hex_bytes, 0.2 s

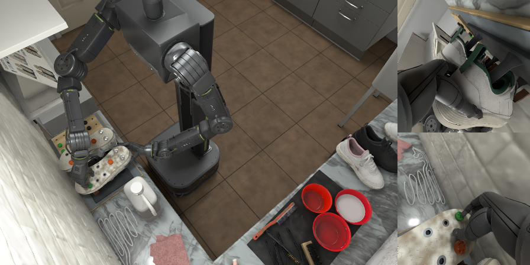R -441 1093 390, 7 100 7, -31 8 -95, 18, tips 13 18 105, 13 61 105, 5 37 62, -8 34 55, -18 33 50. L -345 1144 511, -76 -7 -65, 65 0 -76, 68, tips 15 7 104, 17 -71 106, 3 -76 106, -11 -77 103, -23 -78 91. Base. Camera 1271, 0 87 49, 100 0 0

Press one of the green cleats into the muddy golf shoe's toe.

8017F880D800800800C548008008008008008008008008008008008008008008007FC8007FA80080080058F800800800800800800800800800800800800800800800800800800
